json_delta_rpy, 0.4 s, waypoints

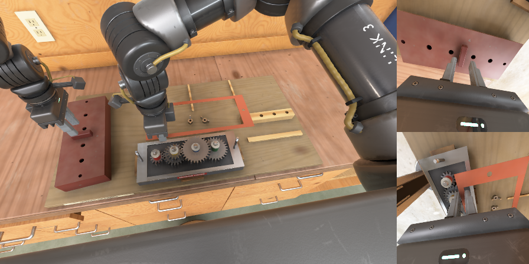R 407 47 129, 1 0 -100, 100 0 1, 11. L 480 307 126, 0 1 -100, -99 -11 0, 31. Base. Head -9 57. Camera 119 -11 563, 54 -9 -84, -16 -99 0

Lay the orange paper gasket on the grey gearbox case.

{"right": {"position": {"x": -89.7, "y": 44.5, "z": 7.5}, "rotation": {"roll": 0.0, "pitch": 0.2, "yaw": 0.1}, "grip": 0.00}, "left": {"position": {"x": 0.1, "y": 0.0, "z": 0.0}}}
